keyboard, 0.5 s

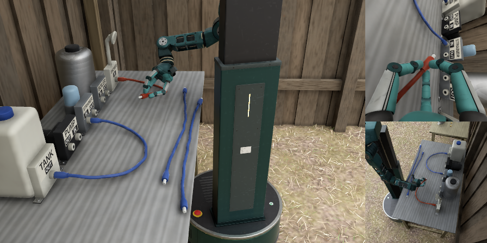R -165 608 1325, -57 51 -65, -82 -46 35, 16, tips 0 -16 150, 13 8 150, -15 9 150. Base. Camera 686, -1 49 87, 100 3 0

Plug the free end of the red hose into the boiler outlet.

> a30 r1 w33 e21 l3 x15 middle 1 0 0
